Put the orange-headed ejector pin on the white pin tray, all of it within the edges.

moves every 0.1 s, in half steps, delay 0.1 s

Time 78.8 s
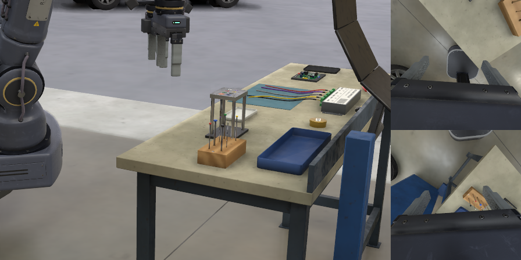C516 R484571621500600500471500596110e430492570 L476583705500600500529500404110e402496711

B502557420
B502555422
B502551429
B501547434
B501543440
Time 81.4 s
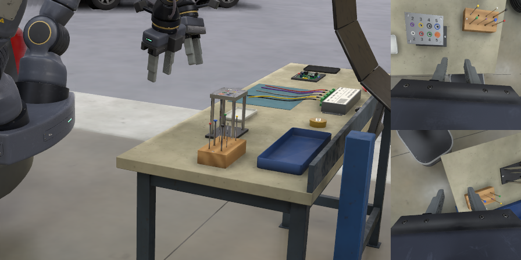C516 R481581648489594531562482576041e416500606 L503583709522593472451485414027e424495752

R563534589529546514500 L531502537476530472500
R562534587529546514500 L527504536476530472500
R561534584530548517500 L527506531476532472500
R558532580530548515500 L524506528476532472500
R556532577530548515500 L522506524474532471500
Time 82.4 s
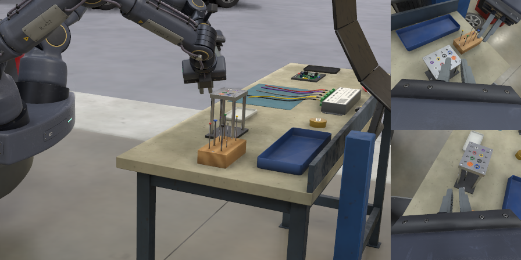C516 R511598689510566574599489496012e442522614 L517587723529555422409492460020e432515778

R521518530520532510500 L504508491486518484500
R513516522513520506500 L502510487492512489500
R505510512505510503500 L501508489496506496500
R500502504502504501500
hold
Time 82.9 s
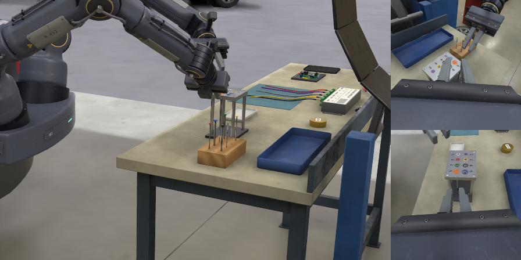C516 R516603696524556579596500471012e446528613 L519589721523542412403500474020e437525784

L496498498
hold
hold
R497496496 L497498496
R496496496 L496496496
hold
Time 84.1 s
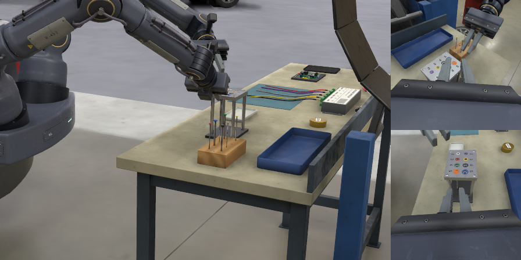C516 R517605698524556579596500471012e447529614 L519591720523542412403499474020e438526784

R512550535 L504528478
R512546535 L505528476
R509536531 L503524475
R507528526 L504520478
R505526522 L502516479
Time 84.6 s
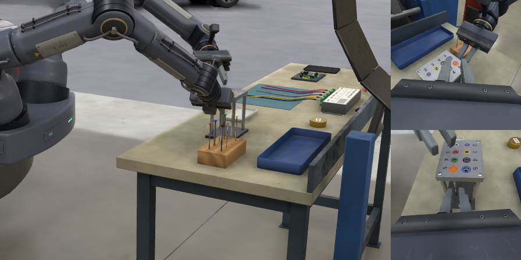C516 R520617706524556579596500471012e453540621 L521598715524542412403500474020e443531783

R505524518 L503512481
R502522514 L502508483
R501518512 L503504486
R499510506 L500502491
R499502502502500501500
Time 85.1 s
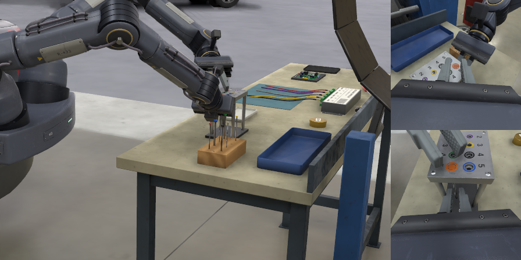C516 R522623711525556579596499471012e456546625 L522601710523542412403500474020e445533783

hold
R496498498500500500488
hold
hold
hold
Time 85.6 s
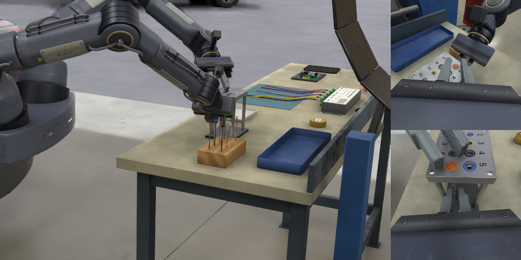C516 R522624712524556579596500471005e456547625 L522601710524542413403500474020e446533783

R499496497
R499486497
R498474499
R498466499
R498464499
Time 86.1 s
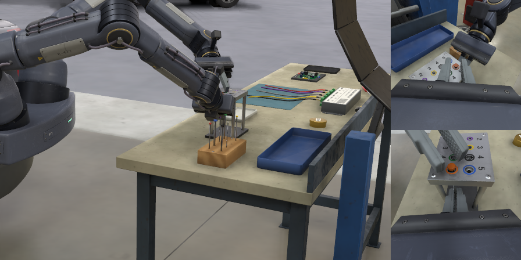C516 R522621712524556579596500471004e455545625 L522601710524542413403500474020e446533783

R499468497
R497474496
R498484499
R498492499
hold
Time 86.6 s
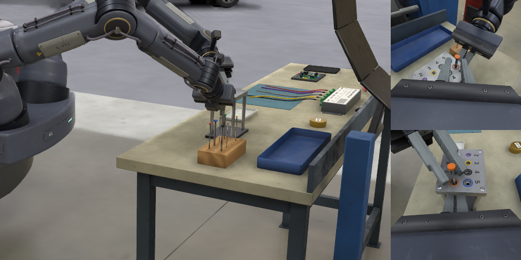C516 R522615712524556579596500471004e454540626 L522601710524542413403500474020e446533783

L496498498500500500480
hold
hold
hold
hold
hold
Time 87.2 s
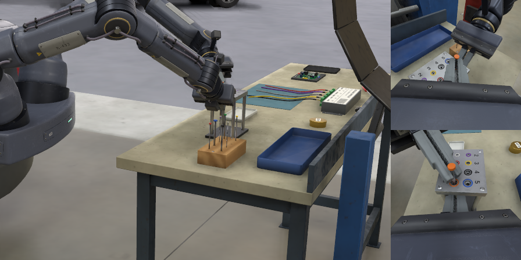C516 R522615712524556579596500471004e454540626 L522601710523542412403500474003e446533783

hold
hold
R498498499
hold
hold
hold
R498498499500500500510
R498498499500500500508
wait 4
R496494494 L498490499
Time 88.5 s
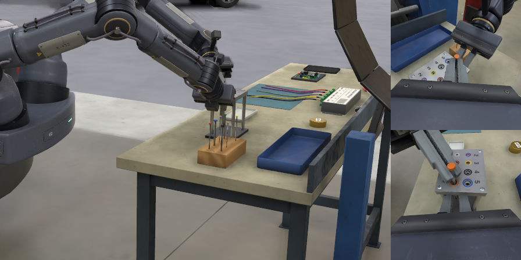C516 R522615712524556579596500470011e454540626 L522602710523542412403500474003e446533783

R493486483 L499472497
R489476468 L499452497
R485468459 L499436497
R484468452 L498426499
R483464449 L500426500502500496500
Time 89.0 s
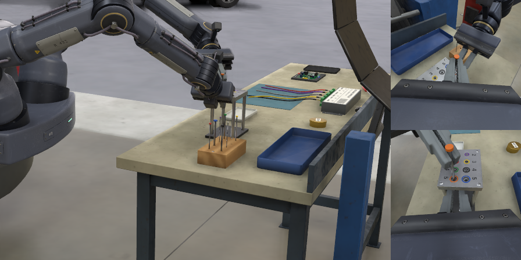C516 R520611707524556579596500471012e452536622 L522594710523543413403500474003e443528781

R483462445 L500430504511504496500
R481460444 L503442517531510495500
R482462446 L505460531546516496500
R485468454 L510476547555520496500
R488480470 L513494560560520496500
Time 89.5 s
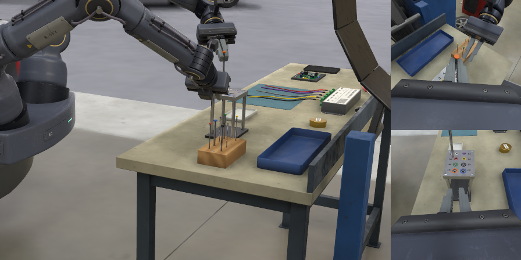C516 R516602694525556579596500470012e445527612 L523579714519557420402506481003e439516774

R494490486 L518508571561520494500
L521518580561520494500
L523532585560520496500
L525544588563522495500
L525556588561522494500
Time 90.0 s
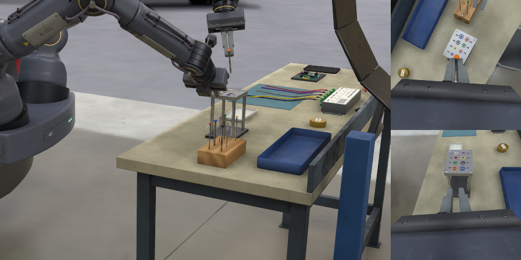C516 R515600690524556579596500471012e443525609 L528581732511590457401514505004e444514764

L524568588561522494500
L524582586561520494500
L523592576560520496500
L519602565560520496500
L515606550554520495500
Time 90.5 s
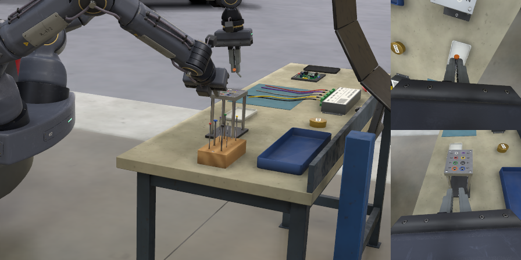C516 R515600690524556579596500471012e443525609 L535599754511599505405509529004e453518756

L510604534540516495500
L504594520526510497500
L499574511514506498500
L496546503
L498522499
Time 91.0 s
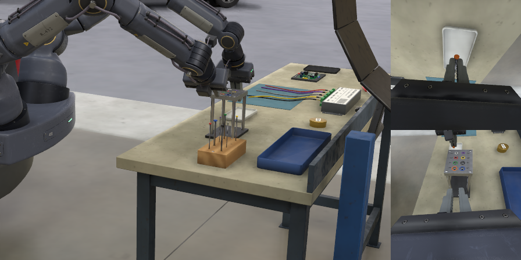C516 R515600690524556579596500471012e443525609 L538623763516592535409500541004e462527749

hold
hold
L496498498
L496504498
L496516500
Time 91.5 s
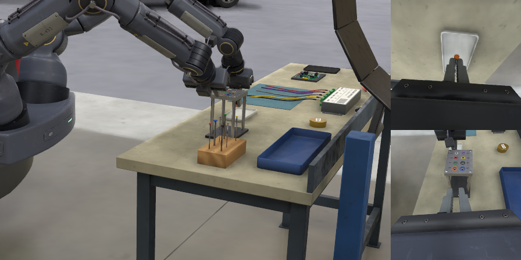C516 R515600690524556579596500471012e443525609 L538626763516592535409500541004e463528748

L496528500
L496530500
L496528498
L496524498
L496516498
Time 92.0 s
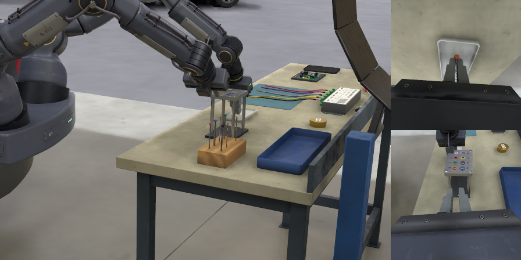C516 R515600690524556579596500471012e443525609 L537633763516592535409500542004e465531748

L498506499
hold
L498498499
hold
L496498498500498500512
hold
L498498499
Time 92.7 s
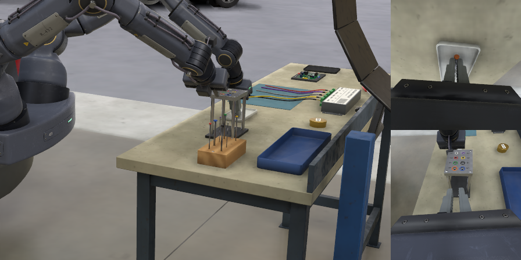C516 R515600690524556579596500471012e443525609 L537635763516592535409500541004e465533748

hold
hold
hold
L496490498
L497474496
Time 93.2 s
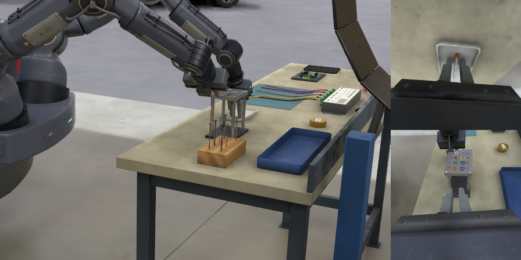C516 R515600690524556579596500471012e443525609 L537635763516592535409500541016e465533748

L496452494
L495432491
L495420488
L493412488
L492414489
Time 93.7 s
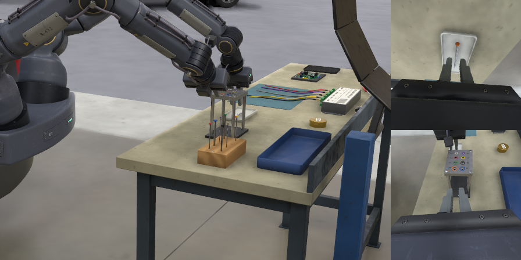C516 R515600690524556579596500471012e443525609 L537623762516592535409501541016e461526748

L494432490
L495454493
L497478496
hold
hold
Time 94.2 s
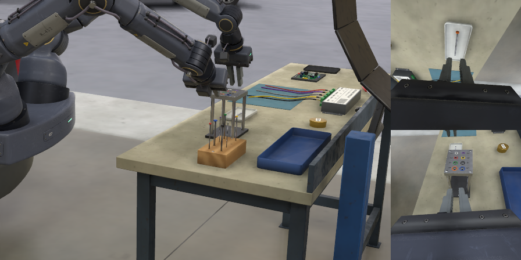C516 R515600690524556579596500471012e443525609 L536608760516592535409500541016e456519748

hold
hold
hold
L496498498
hold
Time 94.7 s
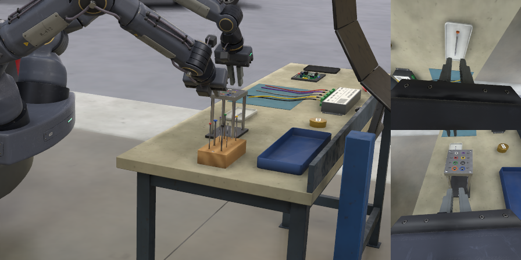C516 R515600690524556579596500471012e443525609 L536608760516592535409500541016e456519748

hold
hold
hold
hold
hold
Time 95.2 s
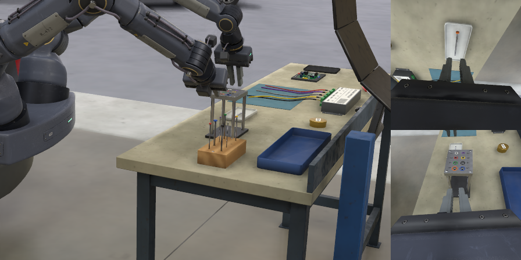C516 R515600690524556579596500471012e443525609 L536608760516592535409500541016e456519748

done
